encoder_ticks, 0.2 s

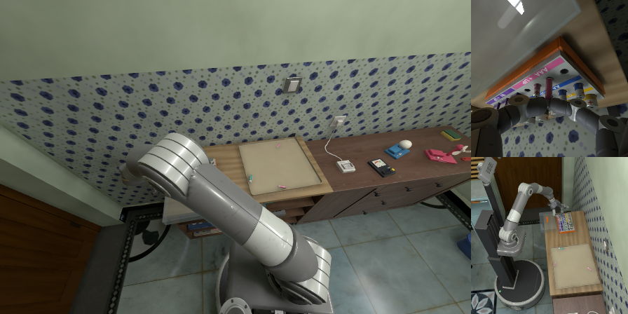R joints -67 48 -2 88 -58 66 14, 445 485 923, 48 -28 -83, 50 86 -1, 3, tips 0 -15 158, 30 116 164, 0 11 161, -30 117 164. Torso joints 788. Base. Camera 16 163 1651, 62 4 -78, 7 -100 0
1282,2590,2024,3047,1390,2798,2210,3,0,-15,158,30,116,164,0,11,161,-30,117,164,788,0,0,2048

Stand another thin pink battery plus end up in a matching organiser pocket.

1258,2604,2006,3043,1368,2810,2231,1,0,-14,158,30,116,164,0,10,160,-30,118,163,788,0,0,2048
